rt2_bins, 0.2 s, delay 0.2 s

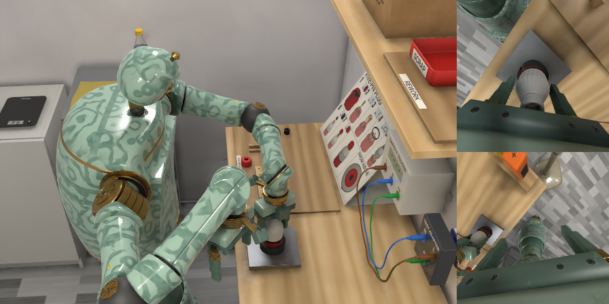R 334 -334 312, 0 0 -100, -50 -87 0, 110. L 434 -42 92, -1 0 -100, 83 56 -1, 70. Base. Camera 386 -1090 1216, -6 78 -63, 100 6 -2

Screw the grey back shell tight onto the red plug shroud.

0 128 128 128 128 128 128 0 128 128 128 128 128 213 93 128 128 128
